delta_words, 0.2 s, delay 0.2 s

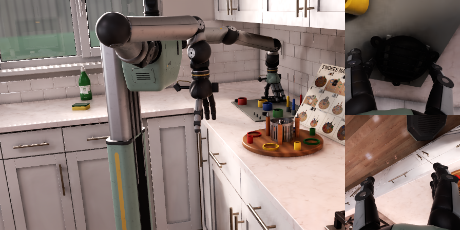R 76 380 1331, 0 100 0, 30 0 95, 126, tips 0 -75 145, 23 74 147, 0 74 147, -23 74 147. L 537 544 2307, 0 100 -1, -30 1 95, 113, tips 0 66 146, 23 -91 138, 0 -64 148, -23 -93 137. Base. Camera 573, -2 26 97, 100 7 0

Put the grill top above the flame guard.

R right 0t500500500i500500500m500500500r500500500 L up 4 close 15t500487502i500508504m500520503r500504502 B500500500
